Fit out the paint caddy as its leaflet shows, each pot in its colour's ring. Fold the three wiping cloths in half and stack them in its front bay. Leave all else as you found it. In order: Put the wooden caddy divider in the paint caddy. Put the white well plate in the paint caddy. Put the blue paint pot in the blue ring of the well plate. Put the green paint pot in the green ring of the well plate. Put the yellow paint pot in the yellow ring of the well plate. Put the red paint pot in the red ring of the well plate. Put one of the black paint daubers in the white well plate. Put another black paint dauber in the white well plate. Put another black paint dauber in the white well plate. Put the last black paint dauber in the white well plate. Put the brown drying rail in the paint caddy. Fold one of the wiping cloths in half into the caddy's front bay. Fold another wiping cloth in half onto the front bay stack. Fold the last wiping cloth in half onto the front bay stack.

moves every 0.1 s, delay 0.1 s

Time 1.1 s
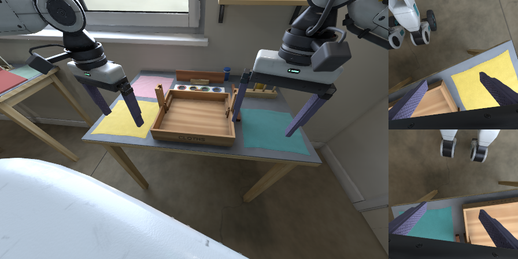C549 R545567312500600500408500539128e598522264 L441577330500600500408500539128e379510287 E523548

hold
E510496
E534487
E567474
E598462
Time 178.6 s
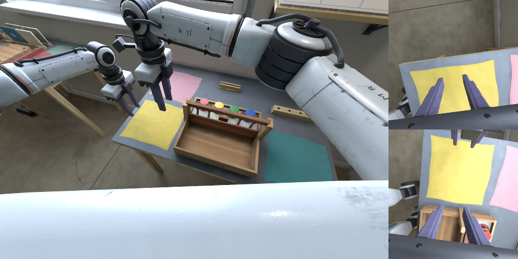C558 R472599337501600499531500595047e539536305 L427625354500600500531500595046e394543288 E498558

R502544504 L500509500
R502540503 L499509500
R501535502 L500509500
R500530501 L501508500
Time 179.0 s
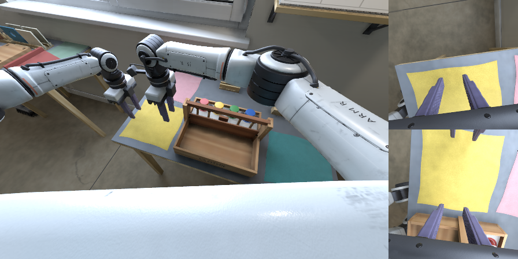C558 R473618339501600500531500595047e538545304 L427629354500600500531500595046e394545288 E498558

R500525501 L500506500
R500521500 L500506500
R500518500 L500506500
R500515500 L500506500
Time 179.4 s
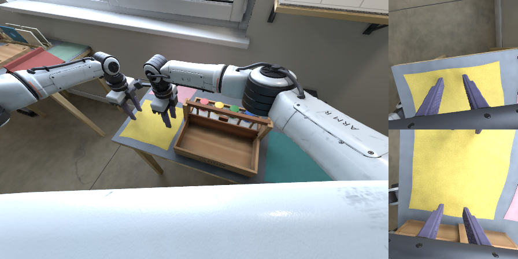C558 R473629339501600500531500595047e537550302 L427632354500600500531500595046e395546289 E498558

R500513501 L500505500
R500511500 L500504500
R500508500 L500504500
R500504500
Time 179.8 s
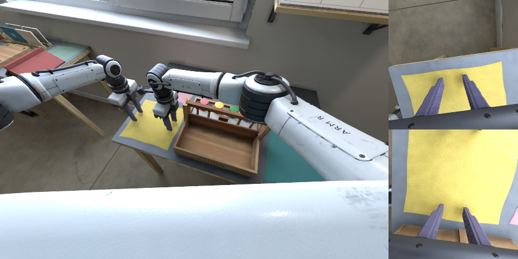C558 R473634339501600500531500595047e536552301 L427634354500600500531500595046e395547289 E498558

hold
hold
R500501500
L499502500
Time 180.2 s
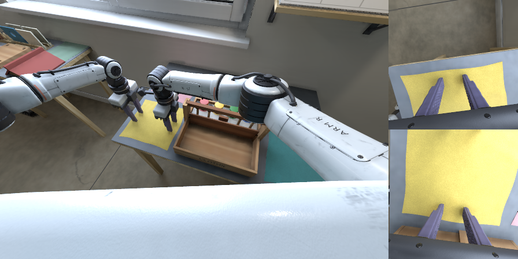C558 R473635339500600500531500595047e536552301 L427635354500600500531500595046e395548289 E498558

R500502500 L499503500
L500504500
R500502500 L501504500
R500503500 L500504500
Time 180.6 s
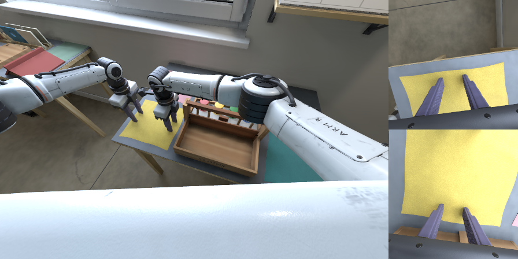C558 R473636339500600500531500595047e536553301 L427636354500600500531500595046e395548289 E498558

L500505500
R500501500
R500503500
hold
R500503500
hold
R500504500
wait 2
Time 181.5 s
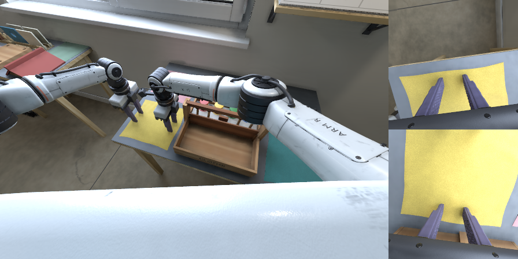C558 R473636339500600500531500595047e535553301 L427636354500600500531500595046e395548289 E498558

R500503500500500500497 L501505500499501500497
hold
L500505500500500499500
R500503500500500500496 L500505500500500499496
hold
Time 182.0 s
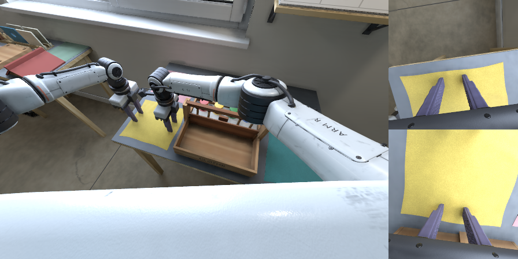C558 R473636339500600500531500595043e536553301 L427636354500600500531500595043e395548289 E498558

R500503501500500500497 L500504499499500500497
hold
R500504501500500500497 L500505499500500500497
R500503501
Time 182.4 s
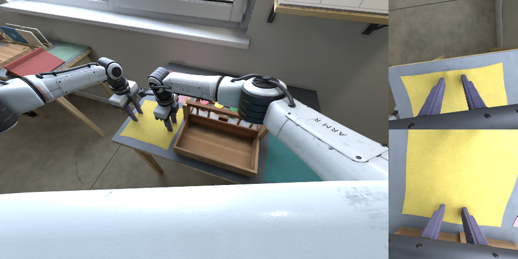C558 R473636339500600500531500595038e536553301 L427636354500600500531500595038e395548289 E498558

R500503501500500500497 L500505499499500500497
hold
R500503501500500500497 L500505499499500499497
hold
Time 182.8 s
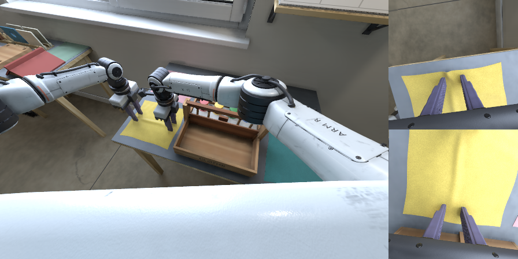C558 R473636339500600500531500595033e535553301 L427636354500600500531500595033e396548289 E498558

R500503500500500500497 L500505499499500500497
hold
R501504501500500500497 L500505499500501500497
hold
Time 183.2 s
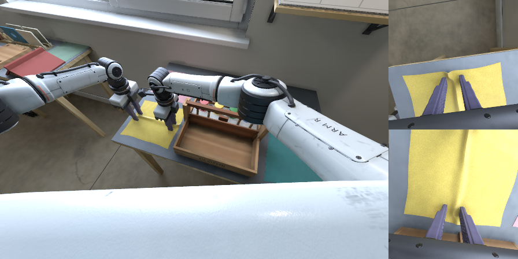C558 R473636339500600500531500595028e536553301 L427636354500600500531500595028e396548289 E498558

R501503501500500500497 L500505498499500500497
hold
R501503501500500500497 L500506499499500499497
hold
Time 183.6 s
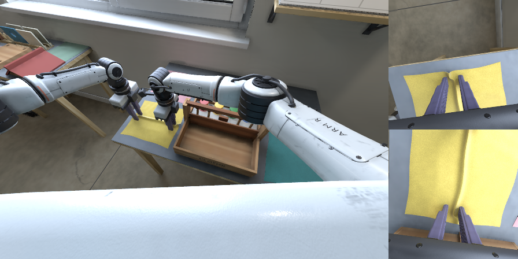C558 R473636339500600500531500595023e536553301 L427636354500600500531500595023e396548289 E498558

R500504501500500500497 L499505499499500500497
hold
R501503501500500500497 L500505499500500500497
L500506499
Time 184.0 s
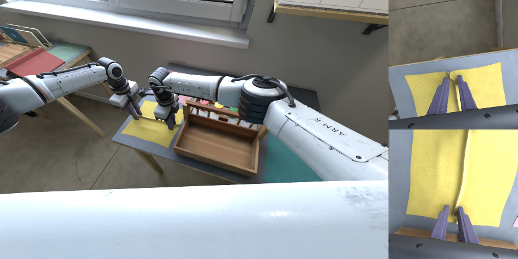C558 R473636339500600500531500595018e536553302 L427636354500600500531500595019e395548289 E498558

R501503501500500500497 L499506499499500500497
hold
R500504501500500499497 L500505500499500500497
hold
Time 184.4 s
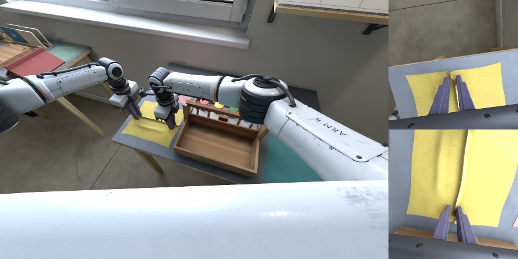C558 R473636339500600500531500595013e535553301 L427636354500600500531500595015e396549289 E498558

R501504500500500500497 L499505499500500499497
hold
R501504501500500500497 L499506499499500500497
hold
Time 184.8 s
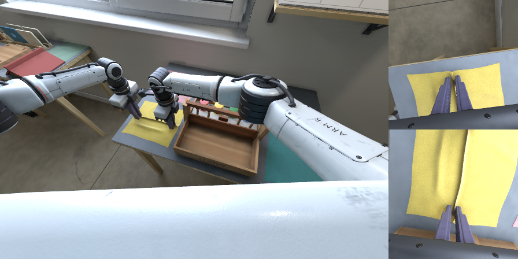C558 R473636339500600500531500595006e536553302 L427636354500600500531500595009e396549289 E498558

R501504500500501500497
hold
hold
L499505499500500500497
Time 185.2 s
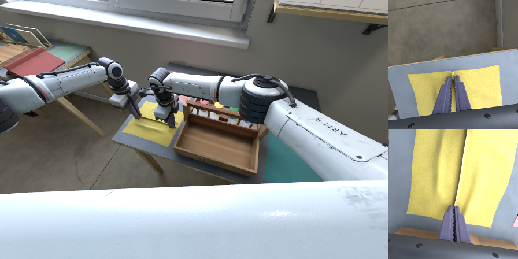C558 R473636339500600501531499595002e536553302 L427636354500600500531500595009e396549289 E498558

hold
R501504500499500499508
L499506499
R501504500500500500500
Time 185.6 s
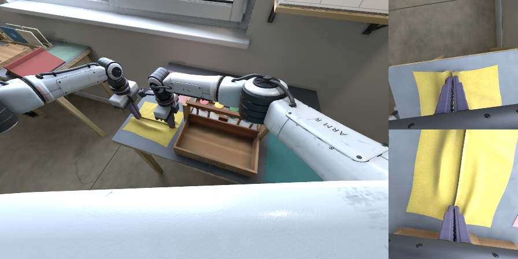C558 R473636339500600500531500595002e535553301 L427636354500600500531500595003e395548289 E498558

hold
R501505500
hold
hold
R501504500
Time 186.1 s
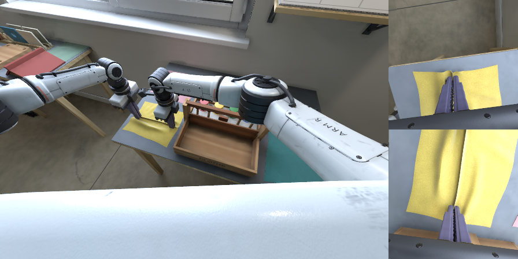C558 R473636339500600501531500595002e536553302 L427636354500600500531500595003e395549289 E498558

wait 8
R501501500499500499505 L499503499499501500497
R501499501 L499500499
R500495501 L500496499
R500491500 L500492499500500500505
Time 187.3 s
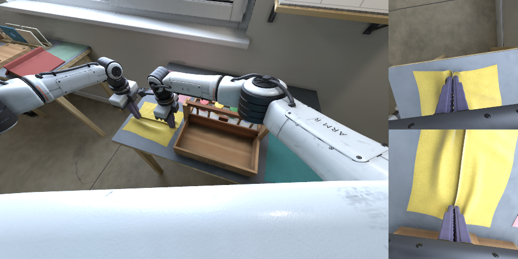C558 R473635339500600500531500595002e536552301 L427635354500600500532500595002e395548289 E498558

R501488500 L500489500
R500487500 L499487501
R500484500 L499484500
R500482500 L500481500
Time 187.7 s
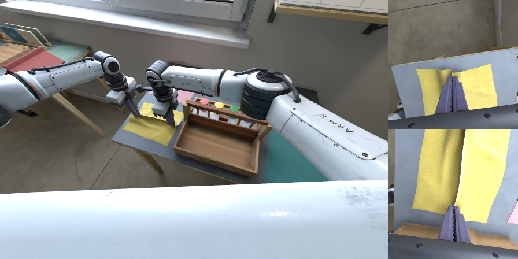C558 R473629339500600500531500595002e537549302 L427629354500600500532500595002e394546288 E498558

R501480500 L500479500
R501478500 L500478500
R500477500 L500478499
R500477500 L500478499
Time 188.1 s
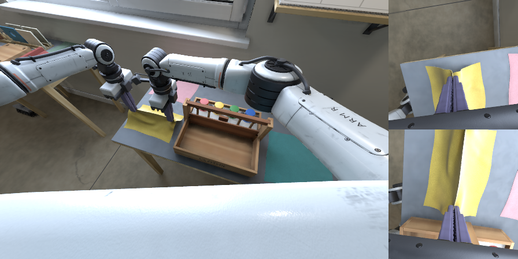C558 R473619339500600500531500595002e539544304 L427619354500600500532500595002e392542288 E498558

R500478499 L500477499499500500500
R500478499 L500477499e499488500
R499477499 L500477499e498488499
R500477498e499494501 L499478498e498489499
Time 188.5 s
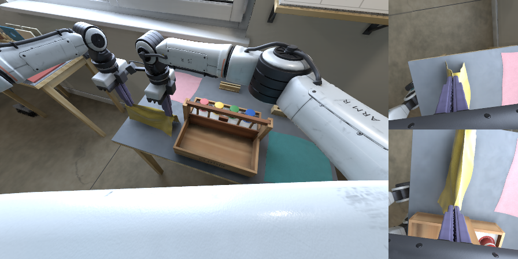C558 R473609339500600500531500595002e539539305 L427609353500600499532501595002e391537287 E498558

R499478498e502490500 L499478498
R500479498 L499478498
R500479497 L499480498
R499481497 L499481498
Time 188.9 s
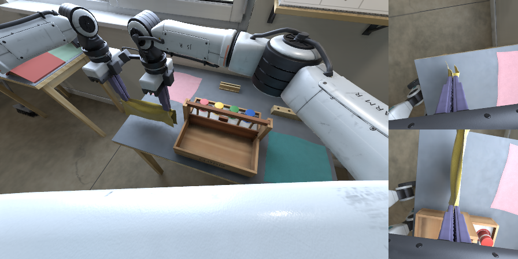C558 R472599338500600500531500595002e540535305 L427600352500600499532500595002e391533287 E498558

R499484498 L499484498
R499486498 L499486498
R500488498 L499488498
R500490499 L500491499
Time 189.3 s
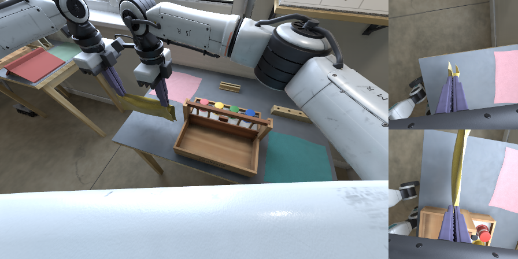C558 R472593337500600500531500595002e540531305 L426593351500600499532501595002e390531286 E498558

R500495500 L500495500
hold
L500500500
hold
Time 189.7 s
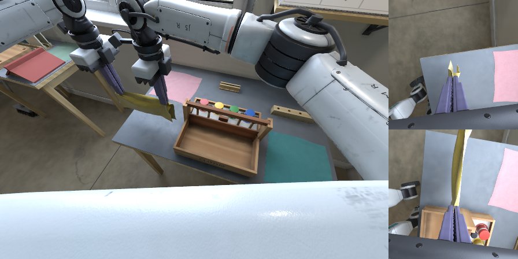C558 R472592337500600500531500595002e539531305 L426592351500600499532501595002e390530286 E498558

hold
hold
hold
hold
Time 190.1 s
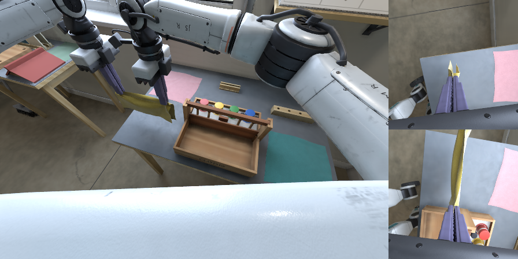C558 R472592337500600500531500595002e539531305 L426592351500600499532501595002e390530286 E498558

hold
hold
hold
hold
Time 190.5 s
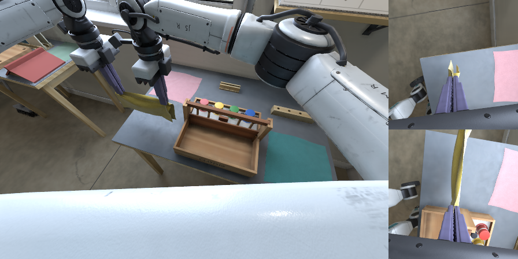C558 R472592337500600500531500595002e539531305 L426592351500600499532501595002e390530286 E498558

hold
hold
hold
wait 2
R504500498 L504500497501499500500
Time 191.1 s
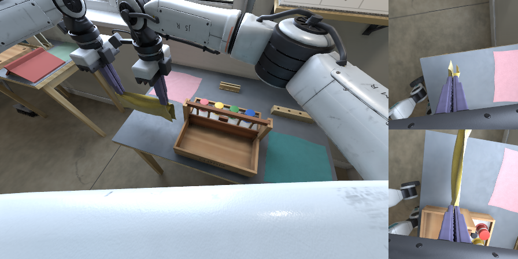C558 R472592337500600500531500595002e539531305 L426592351500600499532501595002e390530286 E498558

R509500496501499500500 L508500494501498500500
R512500495501498500500 L510499493502498500500
R513500495501498500500 L512499492502498499500
R515499494502497499500 L514499490502497499500
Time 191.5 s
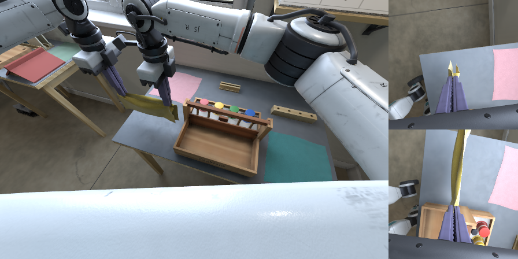C558 R477592335500600502529498596002e546531306 L431592348500600502529498596002e388531285 E498558

R519499492502496499500 L517499487502496499500e496496496
R523499491503496499500 L521499485503496500500
R525499490503496499500 L524498483504496500500
R527499489503495499500 L525498482504495499500
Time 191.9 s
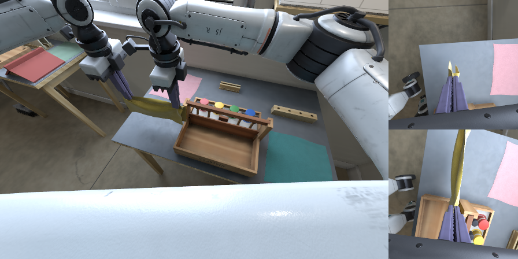C558 R486591331501600507523493597002e558530307 L440591341500600508523492597002e387529283 E498558

R528500489503495499500 L526499481503495499500
R528500489504495499500 L526499481503495499500
R527499489504495499500 L526499481504495499500
R527498489503495499500 L526499481504495499500
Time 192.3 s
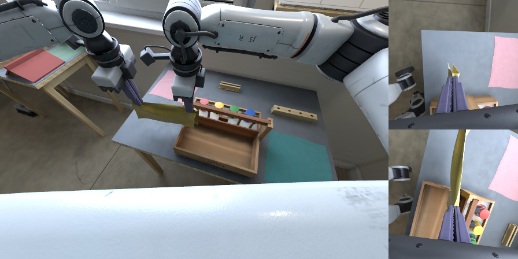C558 R499591326501599514515486598002e572530306 L451590333501599514515486598002e387529284 E498558

R527498489503495498500 L526499481503495499500
R526499490503496499500 L525499482503496499500
R523499491503496499500 L523499484503496499500e511495508
R520499492503496499500 L520499486503496500500e511494508
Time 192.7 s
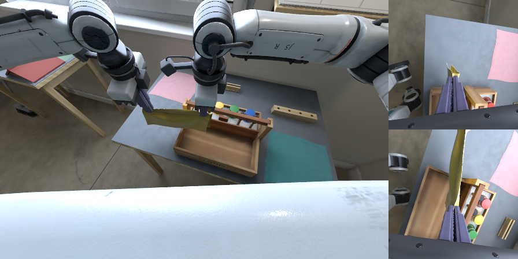C558 R510590321501598519508481598002e584529303 L463590325501598520508480598002e391528287 E498558

R517499493502497499500 L516500488502497500500e510495507
R514499494502498499500 L514500490502498499500e509498506
R512499495502498499500 L512499491502498499500
R511500496501498499500 L510500492501498500500
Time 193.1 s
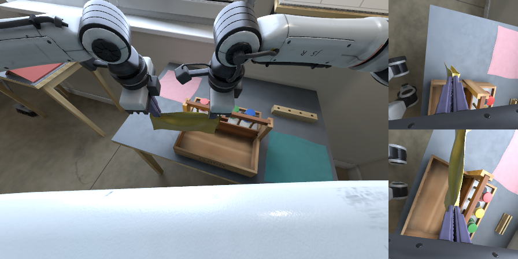C558 R517590318501597523504477597002e591529301 L469590320501597523504477597002e395526290 E498558

R509500497501498500500 L508500494501498500500
L505500497
R501500499
hold
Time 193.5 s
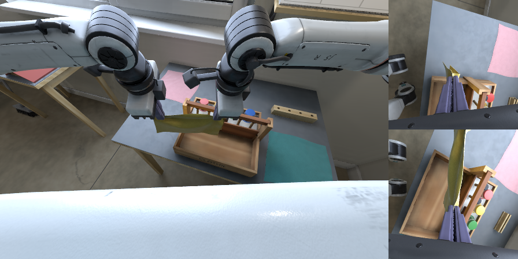C558 R519589318500597524502476597002e594529300 L471589319500597524502476597002e397526291 E498558

hold
hold
B500500495
B500500482
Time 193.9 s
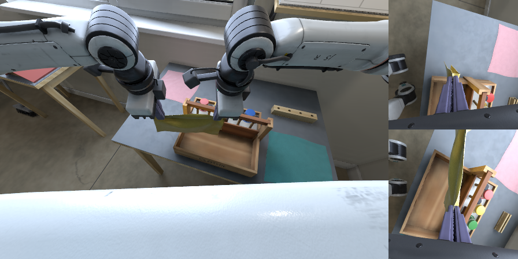C558 R519589317500597524502476597002e594529300 L471589319501597524502476597002e397526291 E498558

B500500465
R502500500 B500500451
L501500500 B500500442
L501500500 B500500439
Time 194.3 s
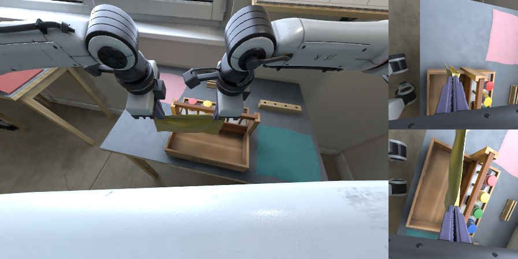C558 R519589317500597524502476597002e594529299 L472590319501597524502476597002e397526291 E498558

B500500443
B500500454
B500500470
R499500500 B500500488
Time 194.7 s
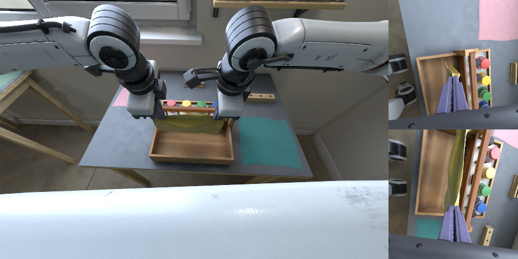C558 R519589317500597524502476597002e594529299 L472590319500597524502476597002e397526291 E498558

L498500500
R499500500
hold
hold
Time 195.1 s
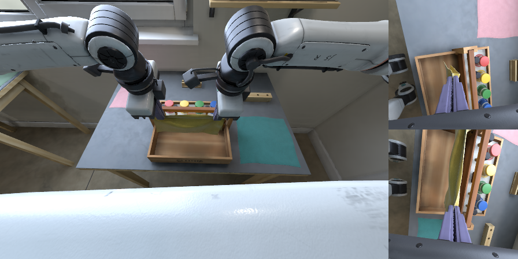C558 R519590317500597524502476597002e594529300 L471590319501597524502476597002e397526291 E498558

R500500500
hold
hold
hold
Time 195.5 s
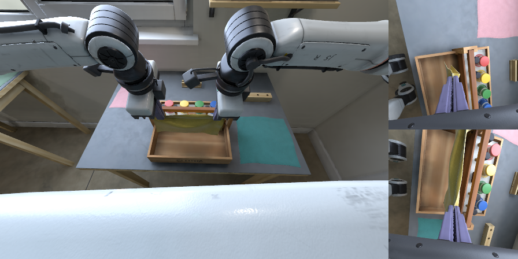C558 R519590317500597524502476597002e594529300 L471590319500597524502476597002e397526291 E498558

hold
hold
hold
hold
R501504502503500500500 L500504503503500500500
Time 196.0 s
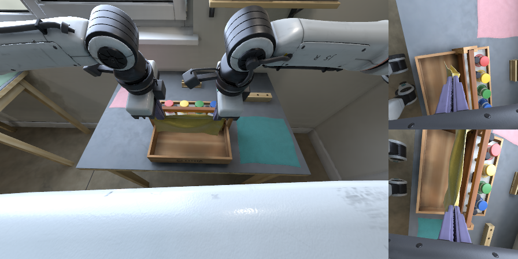C558 R519590317500597524502476597002e594529300 L471590319500597524502476597002e397526291 E498558

R501508505506500500500 L500508505506500500500
R501510506507501499500 L500510506507500500500
R501511506507501499500 L501511506507501500500
R500511505507500500500 L501510506507501500500
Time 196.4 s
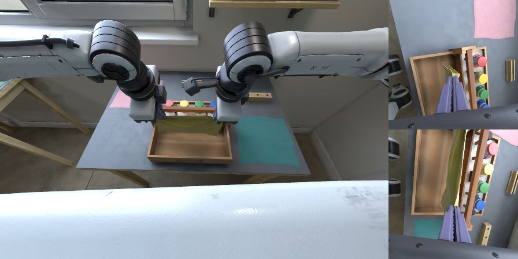C558 R519593320501595532503468595002e594531300 L472593321501595532502468595002e396529291 E498558

R500510505507500500500 L500510506507500500500
R501509505507500500500 L500510506507500500500
R500509505506500500500 L500510506507501500500
R501510506506501500500 L501509506506501500500
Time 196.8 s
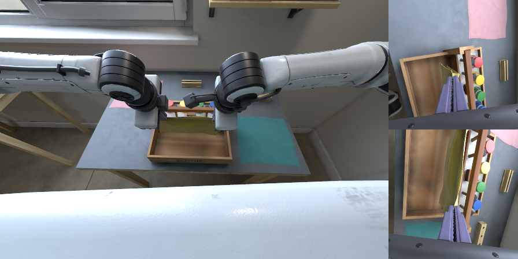C558 R520598322501591542502458591002e593534300 L472598324501591542503458591002e396532291 E498558

R500510507506501500500 L501509506506500500500
R500509507506500500500 L501509507505500500500
R500508508505500500500 L500508508505500500500
R500508508504500500500 L500508508504500499500
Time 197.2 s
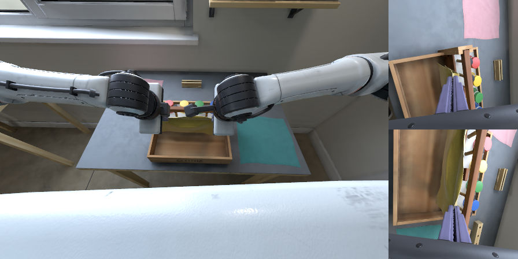C558 R520602325502587550503450587002e593536300 L472602327501587549503451587002e397535291 E498558

R501508508504500500500 L500508508504500499500
R501508508503500500500 L500509508503500500500
R500509507502500500500 L500509506502500500500
R500510504 L500510504
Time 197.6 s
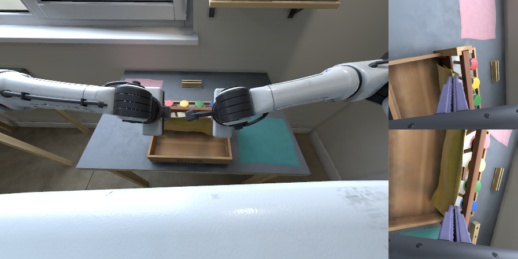C558 R520605329502584554503446584002e592539300 L472606330502584554503446584002e397538291 E498558

R500511501 L500511502
R500510498 L500511498
R500510495 L500509495
R500509493 L500509493
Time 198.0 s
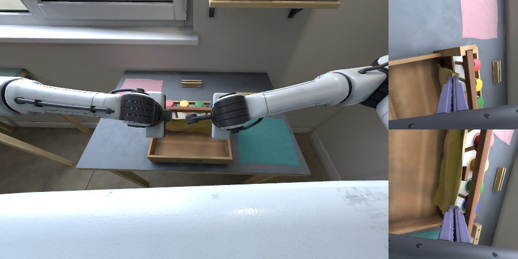C558 R520610329502584554503446584002e592542300 L472610330502584554502446584002e397541291 E498558

R500509493 L500509493
R500508492 L499508492e501502500
R500508491499500500500 L499508491
R500508491 L500507491499500500500
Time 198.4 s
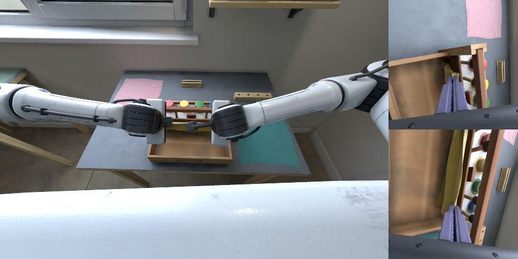C558 R520614325502584554503446584002e591544300 L472614327502584554502446584002e397543291 E498558

R500507491499500500500 L500507491498500501500
R500507491 L500507491
R500507490499500500500 L500508490499500500500
R500507490498500500500 L500507490
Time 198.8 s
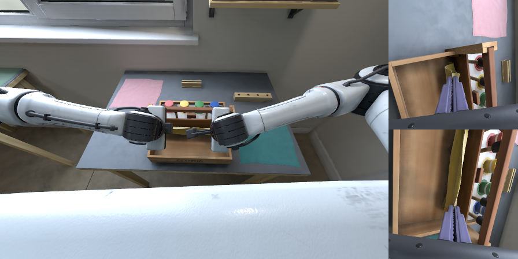C558 R520618321502585553503447585002e591547300 L472618323501585553503447585002e398545291 E498558

R499507491 L499507491499500500500
R499507491499500500500 L499507491
R500507490499500500500 L500507491499500500500
R500507490 L500507490498500500500
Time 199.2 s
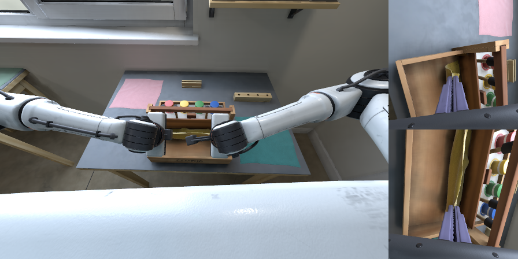C558 R519621317502586551503449586002e590549300 L472621318502586552503448586002e398547290 E498558

R500507491499500500500 L500507490
R500507491 L500507491499500500500
R500508491499500500500 L500507491
R500507490499500500500 L500508490499500500500
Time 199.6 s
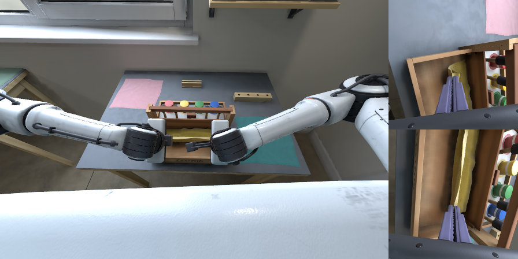C558 R519624313502587550503450587002e589552299 L472624314502587550503450587002e398549290 E498558

R500507490499500500500e496502501 L500507490499500500500
R500507491498500500500 L499506491499500500500
R499506491 L499506491498500500500
R500505491498500500500 L499505492
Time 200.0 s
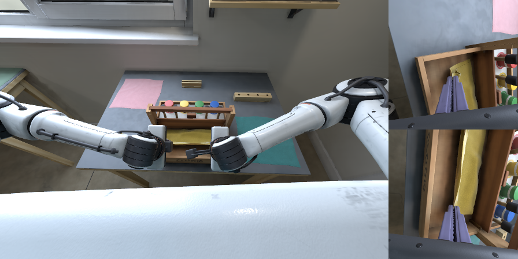C558 R519627308501588548503452588002e588553300 L472627310502588548503452587002e398552290 E498558

R500503493 L500504493499500501500
R500502496 L500502496
hold
L500500500
